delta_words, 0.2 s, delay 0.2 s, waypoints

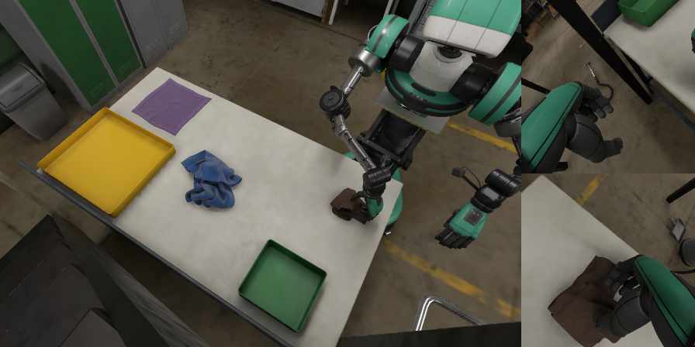R 372 991 449, -38 89 24, 77 45 -46, 42, tips 15 18 124, 21 76 125, 4 75 125, -13 75 121, -28 77 109. L 590 894 312, 0 100 2, 62 -2 78, 41, tips 15 -19 124, 21 -75 125, 4 -74 125, -13 -75 122, -28 -77 109. Base. Camera 1044, 1 86 50, 100 -1 0

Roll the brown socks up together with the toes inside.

R right 10 up 3 near 6 tipnear 5 cw 1 tipright 9 open 1t500500500i500500500m500501500r500501500l500501500 L right 0 ccw 1 close 1t500500500i500500500m500500500r500500500l500500500 B500500500
